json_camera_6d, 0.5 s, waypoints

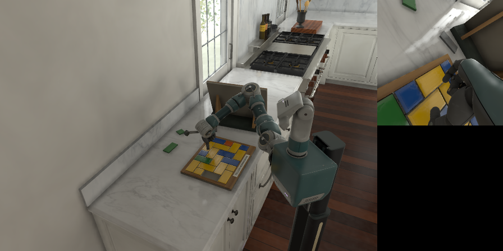R 116 117 1694, 23 82 53, 5 -56 83, 33, tips 15 14 110, 15 80 111, 6 44 74, -10 40 66, -22 40 59. Base. Camera 1110, -6 -83 -55
{"arm": {"position": [0.116, 0.117, 1.694], "rotation": [-0.971, 0.165, 0.173, 0.053, -0.555, 0.830], "gripper": 0.033, "thumb": [0.015, 0.014, 0.110], "index": [0.015, 0.080, 0.111], "middle": [0.006, 0.044, 0.074], "ring": [-0.010, 0.040, 0.066], "little": [-0.022, 0.040, 0.059]}, "base": [0.000, 0.000, 0.000]}

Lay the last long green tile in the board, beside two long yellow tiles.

{"arm": {"position": [-0.014, 0.100, 1.735], "rotation": [-0.856, 0.379, -0.351, -0.502, -0.450, 0.739], "gripper": 0.033, "thumb": [0.016, 0.015, 0.109], "index": [0.015, 0.080, 0.110], "middle": [0.007, 0.044, 0.074], "ring": [-0.010, 0.041, 0.066], "little": [-0.021, 0.039, 0.059]}, "base": [0.000, 0.000, 0.000]}
